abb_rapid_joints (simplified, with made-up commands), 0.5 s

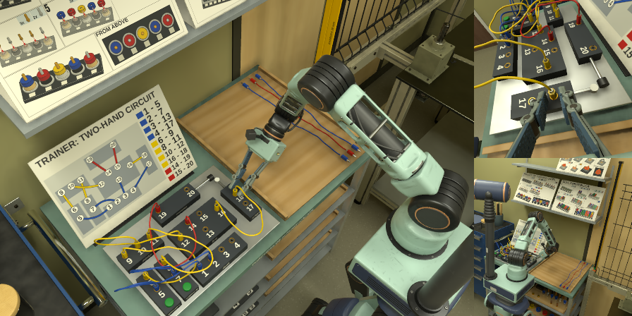R joints -16 54 -28 106 80 70 24, 498 145 68, 0 71 -70, 100 -1 0, 23. Torso joints 386. Base. Camera -25 697 1208, 42 -44 -80, -71 -71 1
MoveAbsJ [-15.6,53.6,-27.9,106.5,79.6,69.7,24.4], v10, fine, tool0;
g_MoveTo 23.2;
Set_torso [386.3];
Set_base [0.0,0.0,0.0];

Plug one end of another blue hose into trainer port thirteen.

MoveAbsJ [-19.5,40.8,-36.4,109.2,67.8,69.6,24.0], v200, fine, tool0;
Set_base [0.1,0.1,0.0];
